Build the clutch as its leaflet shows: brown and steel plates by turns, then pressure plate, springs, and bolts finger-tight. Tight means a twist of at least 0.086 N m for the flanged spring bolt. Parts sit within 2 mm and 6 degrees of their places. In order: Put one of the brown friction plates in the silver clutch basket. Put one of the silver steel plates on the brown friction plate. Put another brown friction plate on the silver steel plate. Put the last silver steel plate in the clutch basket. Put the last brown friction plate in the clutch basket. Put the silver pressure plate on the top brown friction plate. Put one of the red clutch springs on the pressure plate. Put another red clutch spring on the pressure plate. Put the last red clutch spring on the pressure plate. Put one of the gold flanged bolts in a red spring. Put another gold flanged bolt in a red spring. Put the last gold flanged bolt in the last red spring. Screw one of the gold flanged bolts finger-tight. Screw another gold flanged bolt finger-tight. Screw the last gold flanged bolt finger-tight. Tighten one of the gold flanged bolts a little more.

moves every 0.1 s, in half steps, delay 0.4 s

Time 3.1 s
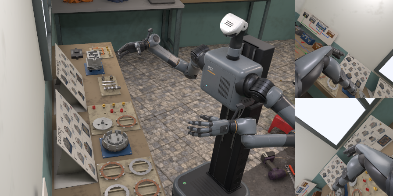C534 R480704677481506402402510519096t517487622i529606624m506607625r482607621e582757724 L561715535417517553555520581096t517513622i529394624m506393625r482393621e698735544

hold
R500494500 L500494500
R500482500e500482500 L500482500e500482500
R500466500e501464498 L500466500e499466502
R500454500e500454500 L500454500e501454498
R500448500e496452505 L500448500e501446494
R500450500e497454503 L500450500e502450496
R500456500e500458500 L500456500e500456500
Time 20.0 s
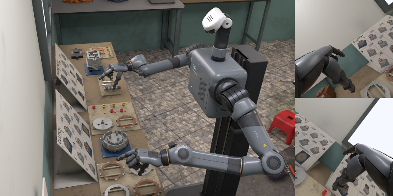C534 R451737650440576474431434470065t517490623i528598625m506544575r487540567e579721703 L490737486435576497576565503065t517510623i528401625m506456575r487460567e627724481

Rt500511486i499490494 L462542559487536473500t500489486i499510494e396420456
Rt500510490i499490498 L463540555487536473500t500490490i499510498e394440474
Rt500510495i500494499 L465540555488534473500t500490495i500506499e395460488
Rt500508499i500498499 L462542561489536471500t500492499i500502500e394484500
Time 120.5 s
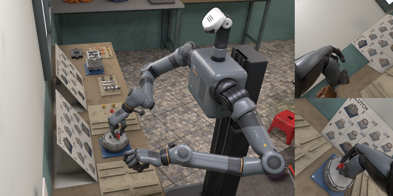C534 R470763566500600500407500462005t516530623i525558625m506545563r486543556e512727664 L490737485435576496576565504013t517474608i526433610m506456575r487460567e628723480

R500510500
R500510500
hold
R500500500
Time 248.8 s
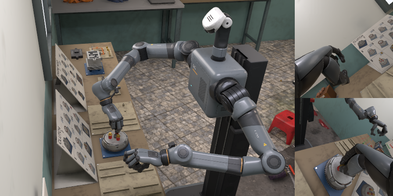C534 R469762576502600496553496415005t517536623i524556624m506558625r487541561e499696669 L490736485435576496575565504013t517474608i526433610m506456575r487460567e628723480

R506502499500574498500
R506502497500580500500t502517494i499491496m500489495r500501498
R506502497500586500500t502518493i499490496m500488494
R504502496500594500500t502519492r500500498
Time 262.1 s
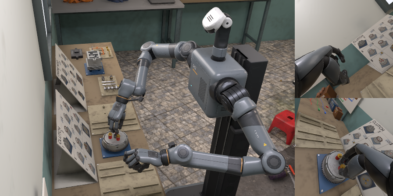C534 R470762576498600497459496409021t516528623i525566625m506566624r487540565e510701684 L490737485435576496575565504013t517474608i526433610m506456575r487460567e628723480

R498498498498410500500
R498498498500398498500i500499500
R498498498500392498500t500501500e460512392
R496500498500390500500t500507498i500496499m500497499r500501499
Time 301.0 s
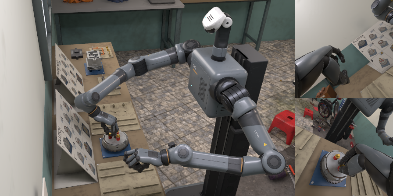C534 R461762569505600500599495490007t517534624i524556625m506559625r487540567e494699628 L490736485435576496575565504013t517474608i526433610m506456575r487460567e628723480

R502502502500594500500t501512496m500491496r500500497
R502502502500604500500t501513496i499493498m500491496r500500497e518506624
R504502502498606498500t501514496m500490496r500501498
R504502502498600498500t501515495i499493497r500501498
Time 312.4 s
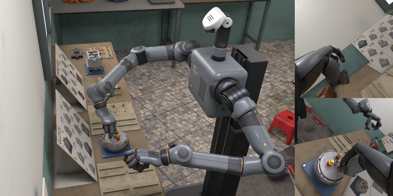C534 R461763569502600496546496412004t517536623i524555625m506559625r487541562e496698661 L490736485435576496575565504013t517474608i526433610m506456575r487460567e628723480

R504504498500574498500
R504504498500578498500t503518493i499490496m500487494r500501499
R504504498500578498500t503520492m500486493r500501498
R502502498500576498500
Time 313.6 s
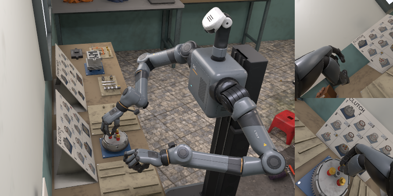C534 R462763568495600497407494463003t516537623i524554625m506559625r487542558e506716668 L490736485435576496576565504013t517474608i526433610m506456575r487460567e628723480

R500504502500538498500t506527488r500501499
R502504502502518498500
hold
hold
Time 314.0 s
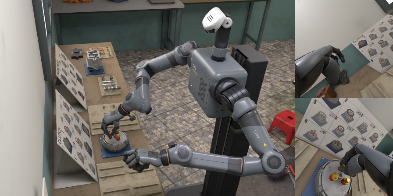C534 R461763567494600500400494501003t516537623i524554625m506559625r487542558e505721657 L490737485435576496576565504013t517474608i526433610m506456575r487460567e628723480

R500500502500500500500
hold
hold
hold
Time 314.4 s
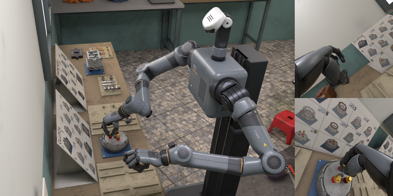C534 R461763567494600501402494518003t515537623i524554625m506559625r486543557e505723652 L490737485435576496576565504013t517474608i526433610m506456575r487460567e628723480

R500500500500500500500
hold
Rt507527488i499487494m500482491
hold
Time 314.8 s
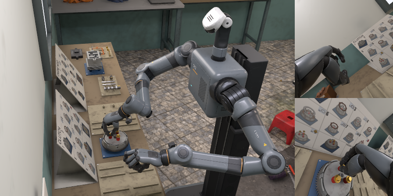C534 R461763567493600501402493518003t516537623i524554625m506559625r486543557e505722652 L490736485435576496575565504013t517474608i526433610m506456575r487460567e628723480

Rt506524490i499488495m500484492
R500500502499500494500t502511496i500495498m500493497
R500502504497500488500t499500500i500501500m500501500
R500500504497500488500t500499500i500501500m500501500
R500496502
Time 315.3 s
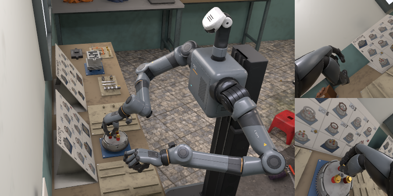C534 R461763567493600502402493518003t516537623i524554625m506559625r486543557e505722652 L490736485435576496576565504013t517474608i526433610m506456575r487460567e628723480

R500490502500494498500m500501500
R502482502500484500500t500498500i500502500m500502500
R502478500500456500500t500492500i501511500m500507500r500499503
R502482500500420500500t500491500i501512500m500507500r500498506e499460572
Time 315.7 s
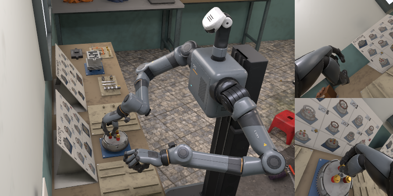C534 R461763567499600500402499517006t516535624i524555625m506560625r486543557e505722653 L490736485435576496575565504013t517474608i526433610m506456575r487460567e628723480

R506488501498400500500i501508500m500504499r500497507e504452585
R512492501498394500500t501497500r500499506e507450575
R516496498498392500500e503446558
R516496496498394500500r500500502e494440540
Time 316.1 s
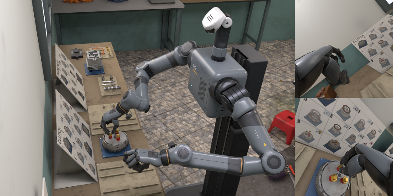C534 R461760567500600501400500501012t516533624i525559625m506563625r486543557e504720657 L490736485435576496575565504013t517474608i526433610m506456575r487460567e628723480

R515498495496400500500e484432519
R512498497496406500500r500500501e478436498
R510498499498410500500r500500501e478458480
R510498497500410500500
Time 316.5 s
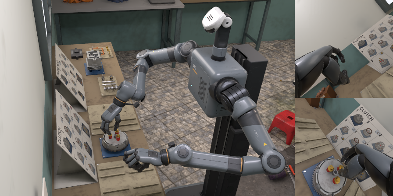C534 R464758567500600501429501430024t517526623i525567625m506567624r487541565e505709672 L490736485435576496575565504013t517474608i526433610m506456575r487460567e628723480

R511498495498408500500
R513498493498402498500
R515500493500396498500
R515502493500394500500
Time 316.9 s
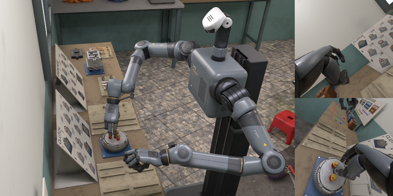C534 R466758567499600501494501400025t517526624i525567625m506567624r487540566e501697672 L490736485435576496575565504013t517474608i526433610m506456575r487460567e628723480

R515502493500392500500
R509502495502392500500e484482392
R502504496502396500500e490474395
R500502498502412500500
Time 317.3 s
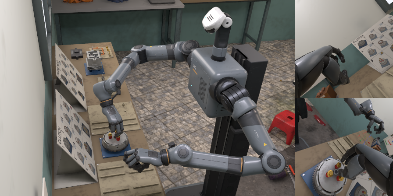C534 R469758566499600500563500422025t517526624i525567625m506567624r487540567e496699658 L490736485435576496576565504013t517474608i526433610m506456575r487460567e628723480

R502502498502434500500
R500502500502462500500
hold
hold
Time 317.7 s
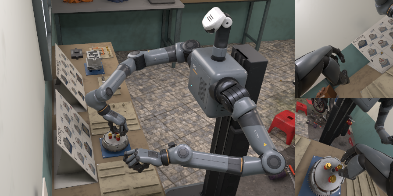C534 R471759565500600499600500491025t517526624i525567625m506567624r487540567e492697637 L490736485435576496576565504013t517474608i526433610m506456575r487460567e628723480

hold
R498506502503498494500t500503500i500498500m500498500
R496512504503496490500m500499500
R498512504t501510498i500495499m500496499r500500498
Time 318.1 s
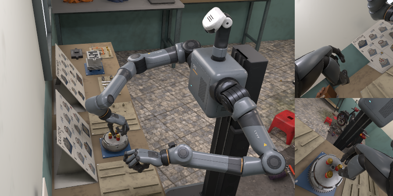C534 R471759565500600500597500523025t517526624i525567625m506567624r487540567e493696628 L490736485435576496575565504013t517474608i526433610m506456575r487460567e628723480

R500510502500502498500t500504500i500495500m500496500r500499500
R500506502t500503500i500495500m500496500r500500501
R500502502500502500500t499501501i500496500m500496501r500500501
R500500500500502500500t499503501i500495500m500496501
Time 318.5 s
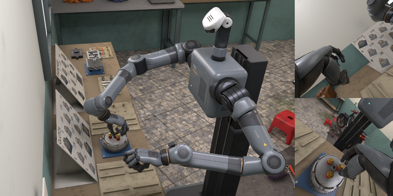C534 R471760565504600501597496524021t517528624i525566625m506566624r487540567e494697626 L490736485435576496575565504013t517474608i526433610m506456575r487460567e628723480

Rt500503500i500495500m500495500
R500500500500502500500t500505500i500495500m500500499
R500502500500506500500t500501500i499494500m500501499
R500502502500522500500t501507498i500496499m500495498r500500499
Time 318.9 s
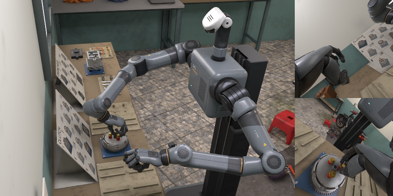C534 R471762566505600501597495523012t517533623i525560625m506562624r487540567e494698625 L490736485435576496576565504013t517474608i526433610m506456575r487460567e628723480

R500502502500546500500i500497498m500493498r500500498e494500542
R500502502500578500500t501509497i500496498m500492498r500500497
R502502502500604500500t501509497m500492497r500500497
R502500502498616500500t501510497i500494498r500500497e510508628
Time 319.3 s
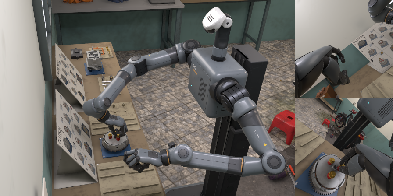C534 R471762565505600501598495521007t517535624i524556626m506561625r487540567e494698626 L490736485435576496575565504013t517474608i526433610m506456575r487460567e628723480

R502500502498616498500t501511497m500492497
R502500502498610498500t501512496i499493497r500501498
R502502500500606500500m500491496r500501498e527478597
R502502500500596500500t501513496i499492497m500490496r500501498
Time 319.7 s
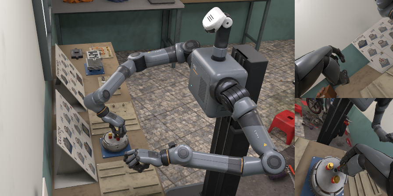C534 R471762566504600499594496467004t517537623i524556625m506560625r487540564e493699642 L490736485435576496575565504013t517474608i526433610m506456575r487460567e628723480

R502500502498582498500t501514495i499491497r500501498
R502500500498576498500t501515495m500489496e524510540
R502500500500576498500t501516494i499490496m500489495r500501499
R502500500500578498500
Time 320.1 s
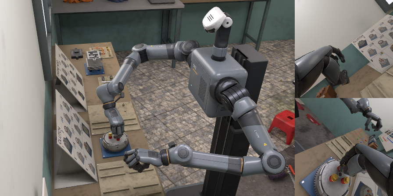C534 R471762566502600496546496412004t517537623i524556625m506560625r487541561e498697666 L490736485435576496575565504013t517474608i526433610m506456575r487460567e628723480

R502500498500580500500t502518493i499489495m500488494r500500499
R502500498500592500500t502519492i499488495r500500498
R500500498500606500500
R498500498500616500500
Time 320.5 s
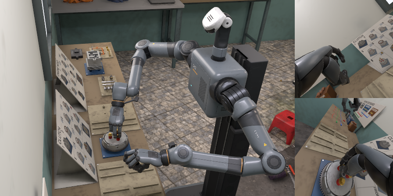C534 R472762565499600496478496403004t517538623i524556625m506559625r487542559e503698676 L490736485435576496576565504013t517474608i526433610m506456575r487460567e628723480

R498500498500618500500e499570401
R496500500502602500500
R498500500502578500500
R498498502500548500500
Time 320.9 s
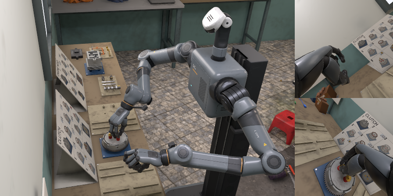C534 R472762565496600497420495440004t517538623i524556625m506559625r487542557e507715672 L490736485435576496576565504013t517474608i526433610m506456575r487460567e628723480

hold
R500498502
hold
Rt501519493i499490496m500489495
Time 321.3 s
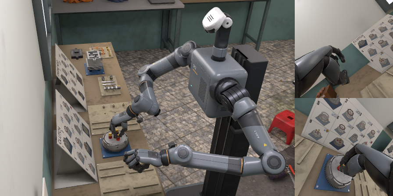C534 R472762564494600501401494511004t517537623i524555625m506559625r486542557e508727652 L490737484435576496576565504013t517474608i526433610m506456575r487460567e628723480

Rt500508497i500495498m500495498
R500500500500498498500t500499500i500501500m500501500
R502498500500490498500t500499500
R502498500500480500500t500499500i500502500m500502500
